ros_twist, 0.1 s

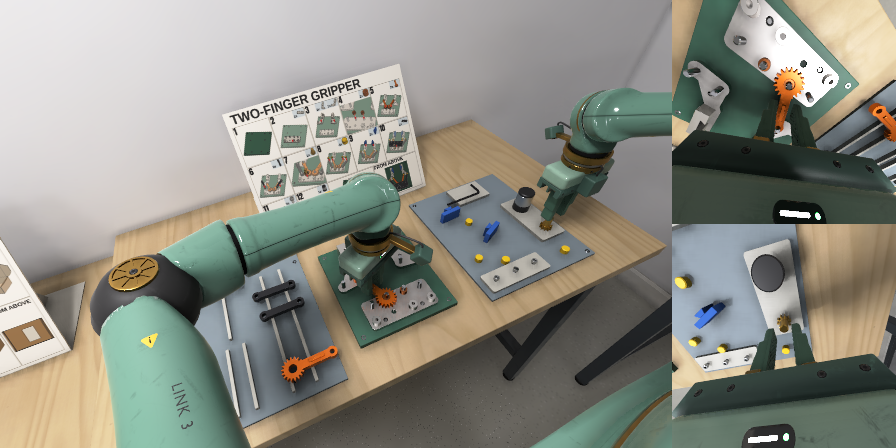R 441 -370 59, 1 0 -100, -1 -100 0, 23. L 466 32 38, 0 0 -100, -42 91 0, 20. Base. Camera 161 178 556, 67 -20 -72, -39 -92 -10

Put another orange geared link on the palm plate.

right_twist: {linear: {x: 0.000, y: 0.000, z: 0.000}, angular: {x: 0.00, y: 0.00, z: 0.00}}
right_gripper: {position: 0.023}
left_twist: {linear: {x: -0.013, y: 0.024, z: 0.137}, angular: {x: 0.00, y: -0.01, z: -0.35}}
left_gripper: {position: 0.020}
cmd_vel: {linear: {x: 0.000, y: 0.000}, angular: {z: 0.00}}
